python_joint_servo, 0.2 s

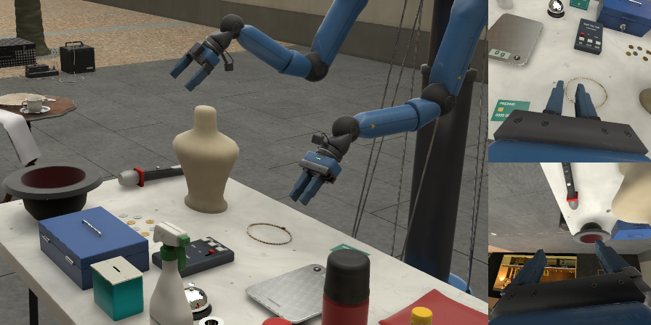R joints 16 21 101 0 -77 -16, 672 -383 326, 70 -20 -69, 8 98 -19, 94. L joints -8 12 76 -14 -42 -161, 665 165 117, 74 5 -67, 7 -100 0, 25. Torso joints 740. Camera 1755 1366 762, -57 -75 -32, -80 60 1
right.servo_j([0.277, 0.375, 1.767, 0.002, -1.335, -0.274])
right.gripper.move(0.094)
left.servo_j([-0.148, 0.202, 1.334, -0.243, -0.731, -2.813])
left.gripper.move(0.025)
torso.move(0.740)

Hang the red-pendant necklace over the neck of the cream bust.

right.servo_j([0.277, 0.382, 1.777, 0.002, -1.351, -0.274])
left.servo_j([-0.148, 0.199, 1.356, -0.238, -0.750, -2.819])
torso.move(0.715)
